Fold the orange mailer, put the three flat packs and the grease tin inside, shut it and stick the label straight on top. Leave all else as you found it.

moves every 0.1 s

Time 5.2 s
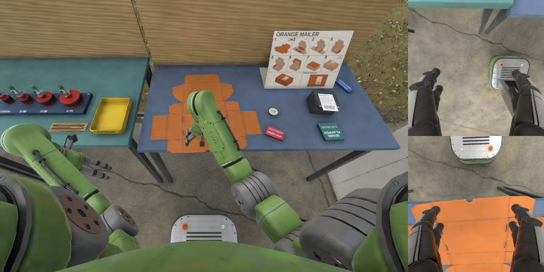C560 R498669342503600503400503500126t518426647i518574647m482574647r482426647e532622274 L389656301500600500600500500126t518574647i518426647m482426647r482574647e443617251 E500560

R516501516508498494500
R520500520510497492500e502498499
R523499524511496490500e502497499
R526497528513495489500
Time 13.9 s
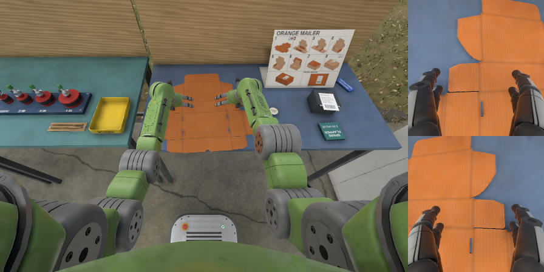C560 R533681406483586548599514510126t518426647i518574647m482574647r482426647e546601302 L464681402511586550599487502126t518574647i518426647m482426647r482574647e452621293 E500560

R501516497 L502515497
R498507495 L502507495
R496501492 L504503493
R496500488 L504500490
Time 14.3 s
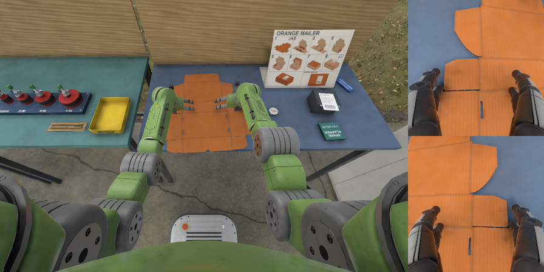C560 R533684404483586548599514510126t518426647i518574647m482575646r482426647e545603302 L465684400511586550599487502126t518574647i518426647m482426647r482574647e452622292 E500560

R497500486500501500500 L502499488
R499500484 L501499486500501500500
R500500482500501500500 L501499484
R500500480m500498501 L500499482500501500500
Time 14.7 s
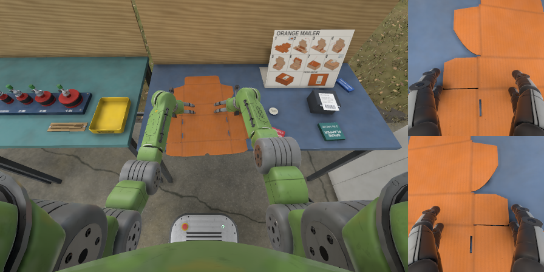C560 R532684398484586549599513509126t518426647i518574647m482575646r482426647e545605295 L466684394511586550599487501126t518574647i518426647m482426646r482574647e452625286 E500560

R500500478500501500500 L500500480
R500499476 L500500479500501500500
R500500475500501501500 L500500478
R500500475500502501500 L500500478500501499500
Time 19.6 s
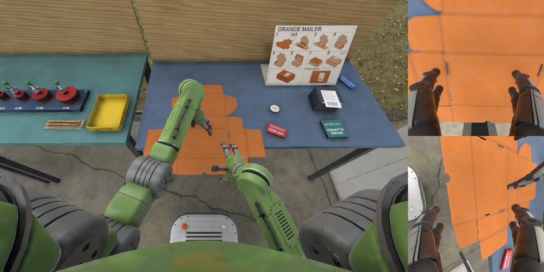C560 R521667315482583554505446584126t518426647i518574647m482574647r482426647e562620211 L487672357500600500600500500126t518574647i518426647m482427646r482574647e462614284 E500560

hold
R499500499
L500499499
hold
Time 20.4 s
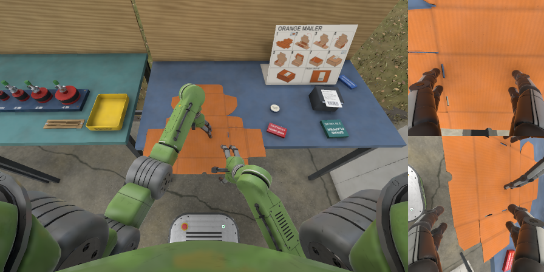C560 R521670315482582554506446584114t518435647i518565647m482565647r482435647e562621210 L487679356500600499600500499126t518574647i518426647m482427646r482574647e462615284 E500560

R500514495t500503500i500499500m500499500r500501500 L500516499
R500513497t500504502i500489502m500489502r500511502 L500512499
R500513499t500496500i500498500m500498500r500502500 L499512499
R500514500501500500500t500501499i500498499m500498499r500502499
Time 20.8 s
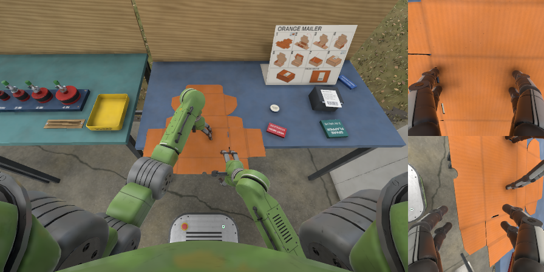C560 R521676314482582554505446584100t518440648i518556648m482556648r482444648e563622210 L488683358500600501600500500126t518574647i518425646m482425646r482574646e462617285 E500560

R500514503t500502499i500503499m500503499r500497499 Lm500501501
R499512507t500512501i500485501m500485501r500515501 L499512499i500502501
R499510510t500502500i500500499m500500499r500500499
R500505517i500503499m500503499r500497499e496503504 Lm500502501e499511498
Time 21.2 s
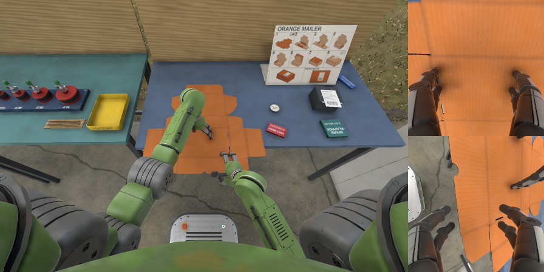C560 R521681316482582555505445584088t518446648i518550648m482550648r482450648e562624212 L488683358500600501600500500126t518574647i518425646m482425646r482574646e462616286 E500560

R500498522 Li500503501
R499485520498500500500 Lm500503502
R499474517496500500500
R499470520493499500500 L498512498
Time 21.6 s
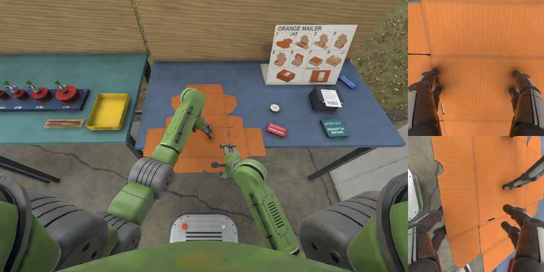C560 R521676323482583552505448585105t518437646i518558647m482558647r482442647e557625218 L488682358500600501600500500126t518574647i518425646m482424646r482574646e462618286 E500560

R499471527492499500500t500506501 Li500504502m500504502
R498475534491500501500t500508501
R498481538492500501500t500510501
R498489540t500511501 Lm500505502r500499501
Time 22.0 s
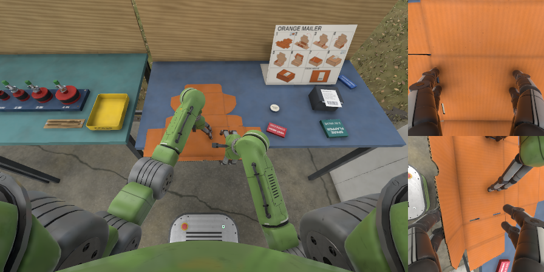C560 R521666334481589541504459591104t518438646i518558647m482558647r482440646e549625235 L488682358500600501600500500126t519574646i518425646m482424646r482575646e462618285 E500560

R499497540t500510502r500503501 Lr500498501
R499506538504501500500 Lm500505501
R500514534507501499500r500505501 Lm500505501
R500521526508501499500t501505501 Lt500499501i500504502
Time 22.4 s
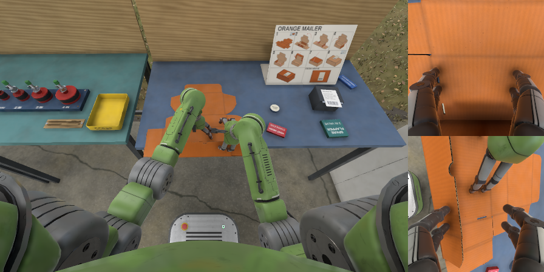C560 R521668349481588544504456590096t518446647i518558647m482558647r482438646e547627248 L488682358500600501600500500126t519575646i518426647m482425646r482575646e462618285 E500560

R500522518507501500500t501500500r500507501 Lm500506502r500497502
R500522511t500499500r500514504
R500519505503500500500r500518505 Lt499498500i500504501r500496501
R500503491500500500500r500520506
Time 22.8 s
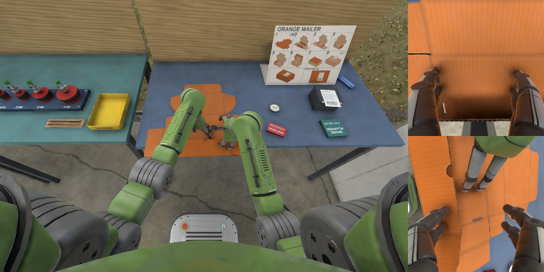C560 R521669354482588545505455589098t518444647i518558647m482558647r482432643e546628253 L488682359500600502600500500126t519575647i518426647m482426646r482576646e462618287 E500560

R500490475497499501500t500499500r500521506 Lt498498500r500495501
R499487461497498501500t500498500r500517504 Lt499498501r500495502
R499489454496499501500 Lm500506503r500495502
R499481459496499501500r500505501 Li500505502m500507503
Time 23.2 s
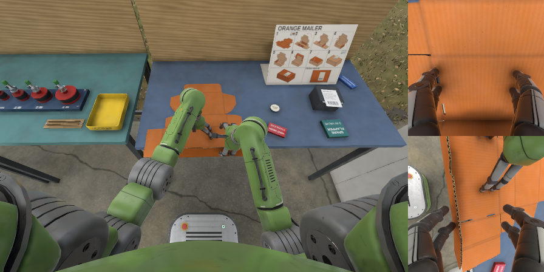C560 R521664337481591538504462593099t518443647i518558647m482558647r482452649e548624241 L488682358500600501600500500126t518575646i518425646m482425646r482575646e462618285 E500560

R499472471496499501500r500494499 Lt499498501r500495502
R499480485497499500500r500490498 Lr500494502
R499493495r500490498 Lt499497501
Li500506502m500508503
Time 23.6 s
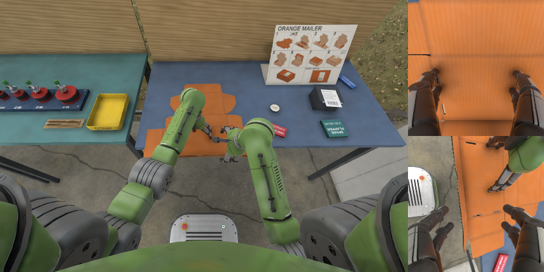C560 R521657329480592534503466594100t518442647i518558647m482558647r482445648e549621236 L488682358500600501600500500126t518575646i518425646m482425646r482575646e462618285 E500560

R499500501499500500500 Lr500494503
Lm500508504
Li500506503
Lt500497502m500509504
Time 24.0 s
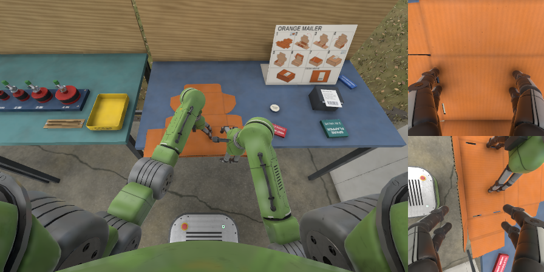C560 R521657329480592534503466594100t518442647i518558647m482558647r482443647e549620236 L488682358500600501600500500126t518574646i518425646m482425647r482575646e462618285 E500560

Lm500509503r500493503
R500501501
R500501502 Lm500509503
R499501502 Li500506502
hold
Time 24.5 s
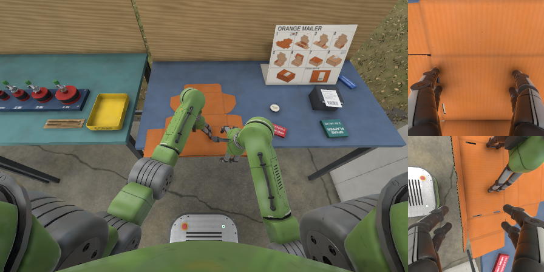C560 R521657330480592534503466594100t518442647i518558647m482558647r482443647e549621237 L488682358500600501600500500126t518574647i518426647m482425647r482575647e462618285 E500560

Li500507502
Rt500502500i500499500m500499500 Lt500497500m500510503
R501498514496500500500t500505500i500495500m500495500r500504500 L499505490499500500500r500492502
R503495535489499499500 L500494480
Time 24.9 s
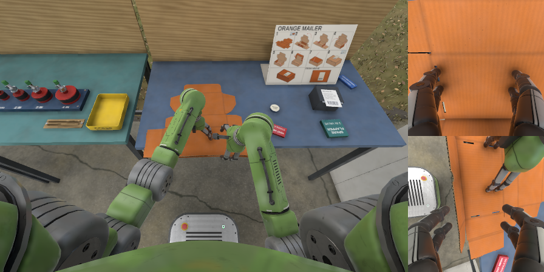C560 R521656333480594529503471596094t518445647i518555647m482555646r482444647e548620240 L488682355500600500600500500126t519572647i518429648m482429648r482572647e461618284 E500560

R504491549485497498500t500501500i500499500m500499500r500499500 L499490475499505499500
R505488552485497498500t500504500i500492501m500492501r500507501 L497492477500514499500t500501500i500499500m500501500r500499500
R507488549486497499500t500499500i500499500m500499500r500502500 L496497478500520500500t500502499i500495498m500494498r500505498
R511490545488497501500t500502500i500494500m500494500r500505500 L496499478500522500500i500495498m500492497r500506498
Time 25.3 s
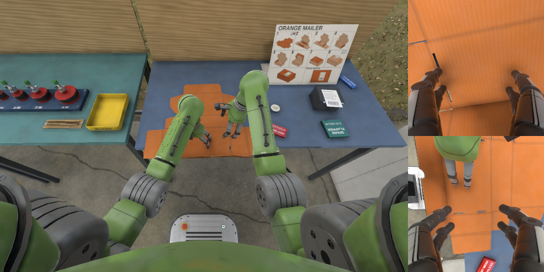C560 R524652354481598507498493600088t518447647i518551647m482551647r482448647e544610271 L487679345500600501598500479126t518573647i518429647m482431648r482570648e459620273 E500560

R520495539495496506500t500499499i500503499m500502499r500499499 L497503483499517500500t500501500
R530500531502496512500i500503500m500502500 L499509491t500501500
R531504522502502515500t500499500 L500513496i500499500
R525505515498511515500m500502500 L501513497500500500500m500499500r500501500
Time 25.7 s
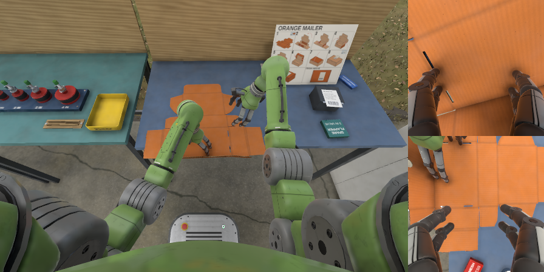C560 R535652367464593504499495600090t518447646i518553647m482552647r482448647e550605287 L486682342500600500595500468126t518574646i518426646m482426646r482573646e458622270 E500560

R517506511493518514500r500499500e516499513 L500511496503500500500
R511506510489522513500e514497513 L499511496506500500500
R509505510487524512500e513495512 L499511496509500501500
R510505509486525512500e513495510 L499511496510500501500m500502501e496508487
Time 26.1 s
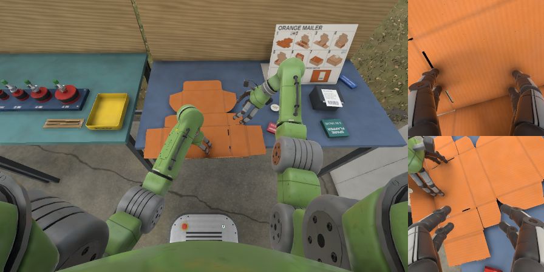C560 R540653371448585503530515594091t518447647i518553647m482553647r482447647e556602294 L486682342500599511595503468126t518574646i518425646m482425646r482573647e456624266 E500560

R510505508486525513500 L499511496510500500500r500501500
R510504509487524513500 L499511497511500500500i500502501
R510505509487524512500e512505505 L499511498508500501500r500502500e495506486
R509505509486524512500e511507503 L499511499
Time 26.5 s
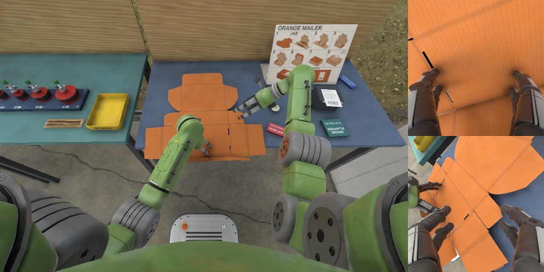C560 R544655375435575508556541572091t518447647i518553647m482553647r482447647e562602297 L486682342500597524595508469126t518574646i518425646m482425646r482574647e453625258 E500560

R509505509486524513500 Lt500500501e499508497
R510505509486524513500 L499511500500500500500m500502502
R510505509487524512500 Li500502501
R509505508487524512500 Lr500502499
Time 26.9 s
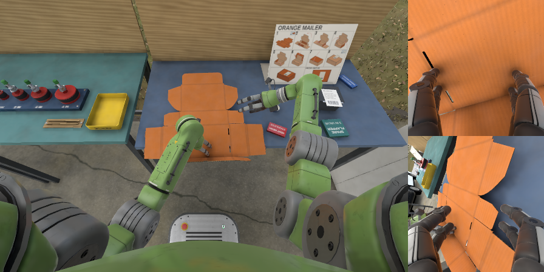C560 R547656379426564518566564539091t518447647i518553647m482553647r482447647e566602298 L486681342500597525595508469126t518574647i518426646m482425647r482574647e453626257 E500560

R508506508486524512500 Li500502501
R507507508487523512500 Lm500503501
R499516506491517509500 Lr500502499
R488530503495509504500 Lt500500499
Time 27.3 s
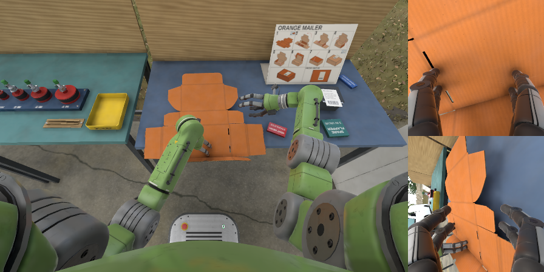C560 R548661382423557530561578509091t518447647i518553647m482553647r482447647e568604296 L486681342500597525595508469126t518574647i518426647m482425647r482574647e453626258 E500560

R475529501498503501500 Lm500503500
R467515500500501500500 Lr500502499
R462504500
R460500499 Li500503501m500503501
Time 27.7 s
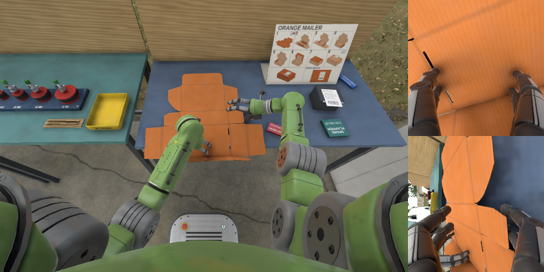C560 R534667382424557531561579507091t518447647i518553647m482554646r482447647e562609293 L486681342500597525595508469126t518575646i518426647m482426646r482574646e453626257 E500560

R461499499
R462500500 Lm500504502
R464501500m500497501 Lt500499501
R469501499m500497501
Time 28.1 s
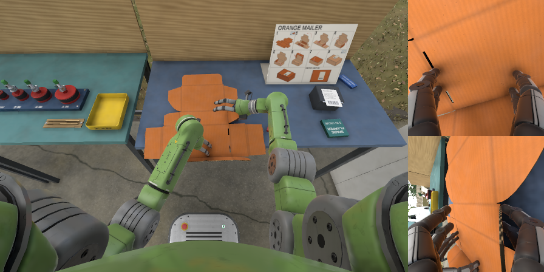C560 R519667381424557531562578507091t518447647i518554647m482554647r482447647e555610290 L486681342500597525595508469126t518575646i518426646m482425646r482574646e453626258 E500560

R480498498504499502500 Lr500501500
R493496494511497503500i500499500 L500511500499500500500
R500495492516496504500m500493501 L500511500498500500500
R502496491517495504500m500492501 L499511500497500500500t500499500
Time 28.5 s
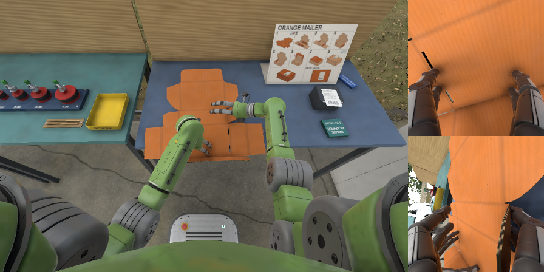C560 R517665379420549536558578524092t518447647i518555647m482557646r482447647e553614285 L486681342500597524595508469126t518574647i518425646m482425646r482574647e453626258 E500560

R502498490516492503500i500498500m500492501 L499511500495500500500
R503501490516490502500i500497500m500492501 L499511500493500500500m500505502
R504503490517489500500m500493501 L498512500492500499500i500505502
R504504489518488499500i500495500 L498512501491500499500
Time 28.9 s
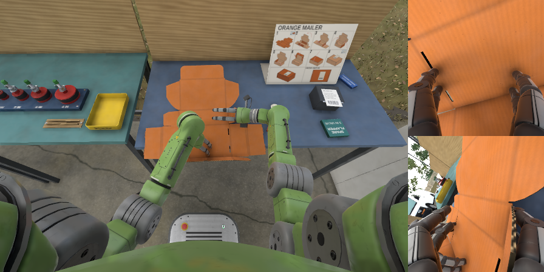C560 R518666374414539534552570550094t518447647i518557646m482551647r482447647e555617282 L486681342499598518595507469126t518574646i518424646m482426647r482575646e454625260 E500560

R504505488518487496500 L498512500490500499500t501499501r500499500
R504506488519486493500i500492501 L498512501489500498500
R504507488521486491500i500490501m500499500 L497513501488500498500i500507503
R504507488522487490500i500488502m500503500 L497513501489500498500m500502501
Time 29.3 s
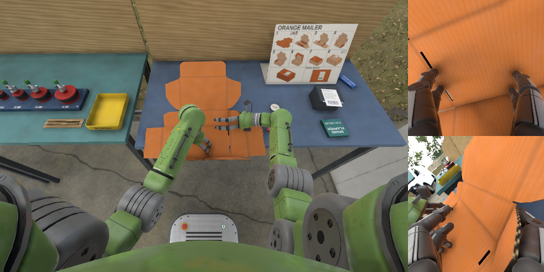C560 R520669369412539528544547577096t518447647i518559645m482548647r482447647e556620282 L486681342498600507595504468126t517574647i518424646m482428647r482574646e456622267 E500560

R503508487521488489500i500487502m500504500 L497513500490500497500
R503508488521489488500i500486502 L497512499491500497500t502498500i500508503m500501500
R503508489521490487500i500485502 L497512499492500498500m500501500
R502508489521491487500i500485502 L497512498493500498500t502498501i500509504
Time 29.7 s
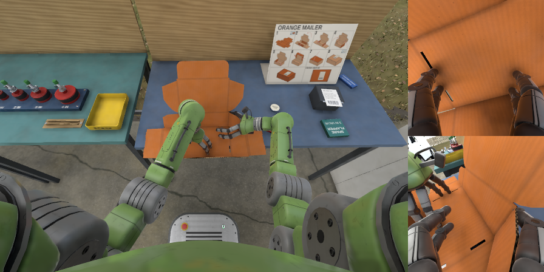C560 R522672364415545527537514592093t518447647i518556646m482552647r482447647e555623276 L486681342499600500595501468126t518575646i518424646m482428647r482574646e458620271 E500560

R501507489520494488500 L498512498494500498500m500500501
R500506489517496491500i500486501
R499505491514497493500 Li500510504
R498505493512498494500m500501499 Lm500500499
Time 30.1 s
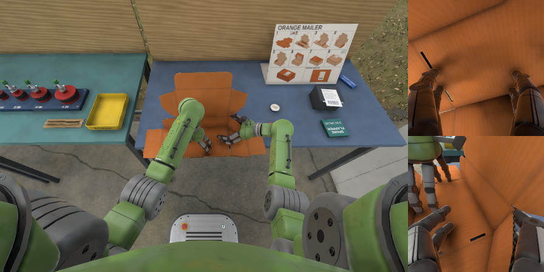C560 R523675361419548535534489594090t518447647i518552646m482553647r482447647e553627268 L486681343499600498595500468126t519574647i518424646m482427648r482574646e458620273 E500560

R498505494509499495500 Li500511504m500500499
R498506495506499496500
R499507497i500491501 L498512497497500499500i500511504
R499511498502498498500i500492501 Lm500499500
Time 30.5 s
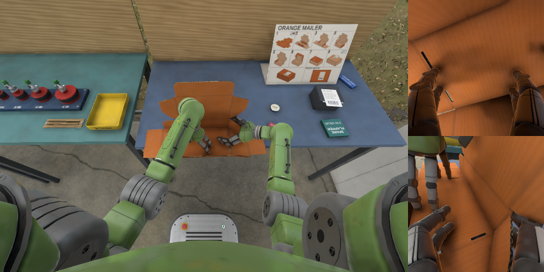C560 R523675360421548538534483593087t518447647i518549647m482553646r482447646e552628265 L486681343500600497595500468126t519574647i518425646m482427647r482574646e458620274 E500560

R499512498i500493501 Li500512504
Ri500495502
Ri500495501 Lr500500501
Ri500496501m500500501 Li500512504
Lt500497501r500499501
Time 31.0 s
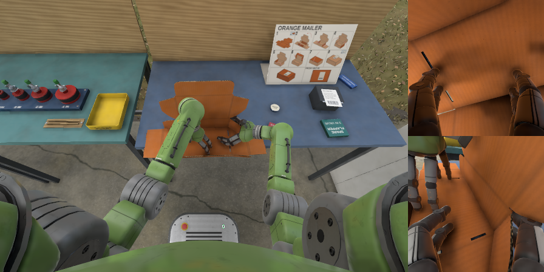C560 R523675360420547537533483593088t518447647i518550647m482554647r482447646e552628266 L486681343499600497595500468126t519575647i518425646m482427647r482575647e459620274 E500560

Ri500496500r500499501 L495498498499507496500t499493500i500510501m500506500r500493500
Ri500497500m500499500 L491477499501519493500t499488500i500514501m500511500r500488500
L488459502503526490500t499489500i500512500m500511500
Ri500498500 L485453503505528490500t500491500i500509499m500510499r500490499
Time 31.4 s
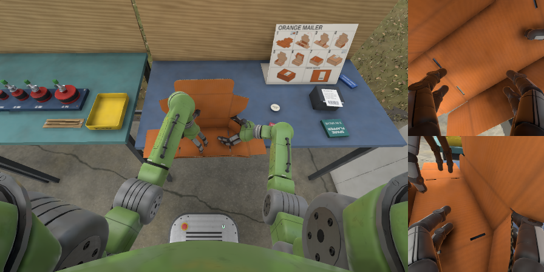C560 R523675360420548537533484593088t518447647i518551647m482553647r482446646e553628265 L483670342509600500581493443107t518562647i518439647m482439647r482563647e456618270 E500560

L476463502506528492500t500494499i500510499m500510499r500490499
Ri500498501 L465477502506528495500t500495500i500511500m500511500r500489500
Ri500498501 L457488502506528496500t500495500i500512500m500512500r500488500
Rr500500502e499502496 L453494501507527497500t500493500i500512500m500512500r500488500e488509495
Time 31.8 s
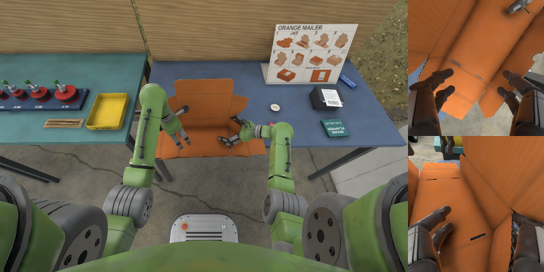C560 R523675360420548536533484593090t518447647i518553647m482553647r482447646e553628265 L468661343518598504550494414086t518554647i518453647m482453647r482549647e451617267 E500560

Ri500497500 L451496501507527497500t500492500i500505500m500505500r500489500
L451497501507527498500t500491500i500505500m500505500r500495500
Rr500500501 L454497504508525498500t500491500m500504500r500497500
L459499508508522498500t500502500i500502500m500502500r500498500
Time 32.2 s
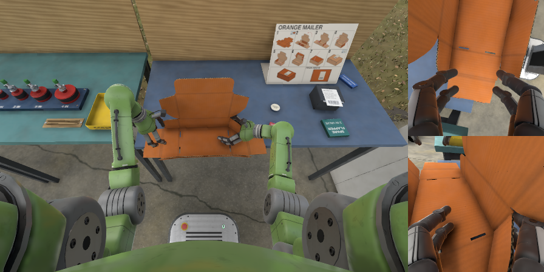C560 R523675360420548536532484593090t518447647i518553647m482553647r482447647e553627266 L448659345525596508515504401069t518544647i518459647m482459647r482541647e446619267 E500560

L470503517506516500500t500492499i500519497m500519497r500481497
L484508530505507501500t500497500i500501500m500501500r500499500
Rm500500499 L496514535505502501500t500495500
Rr500499500 L504518532504500501500
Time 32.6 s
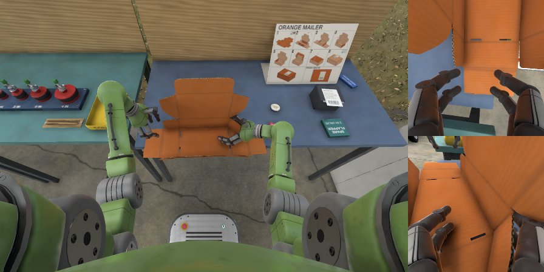C560 R523675360420548536532484593090t518447647i518553647m482553646r482447647e553626265 L442663356526596512503511401062t518540647i518462647m482462646r482538647e442621275 E500560

L511525522503499501500
L518532512
L519526495498499500500
L515512476493500500500
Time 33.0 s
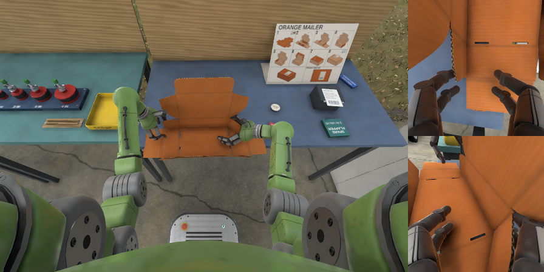C560 R523675360420548536533484593090t518447647i518553647m482553646r482446646e553627265 L448673358526596510504510401064t518540647i518460647m482460647r482539647e443625277 E500560

R499511496m500500501 L519502468491501500500e507501485
L528499471492501500500e509501486
Rr500500502 L536499481i500502500e510502489
Ri500496500 L541500492
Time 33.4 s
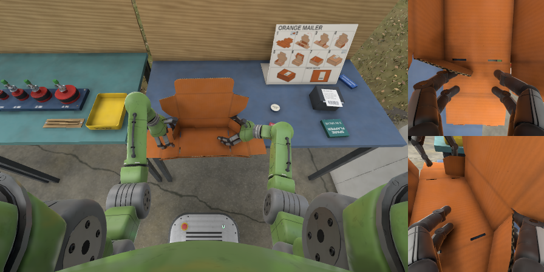C560 R523675360420548536533484593091t518447647i518553647m482553647r482447646e553627266 L460673347526597502503501400064t518540647i518460647m482460647r482540647e447626271 E500560

L541501500503500499500
L536500506506500499500
L526501509507499500500
L516501511508499500500
